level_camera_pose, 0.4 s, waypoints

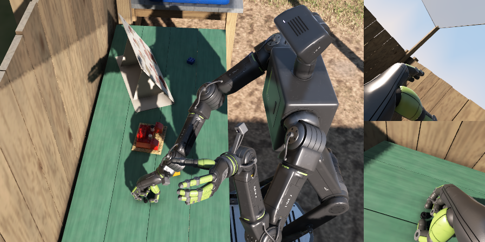R -118 1511 930, -6 93 -36, -99 0 16, 13, tips 18 27 106, 17 67 108, 6 43 74, -10 40 66, -21 39 60. L 7 890 628, -98 -16 -11, -16 35 92, 96, tips 15 12 123, 21 -106 124, 4 -106 125, -13 -107 122, -28 -104 102. Base. Camera 1512, 1 74 67, 100 -2 0
R470878483494593464401500516013t500500500i500500500m500500500r500500500l500500500 L502723407402484489484535592096t500500500i500500500m500500500r500500500l500500500 B500500500

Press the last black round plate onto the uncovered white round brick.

R471879482494593464401500516012t500502500i500498500r500499499
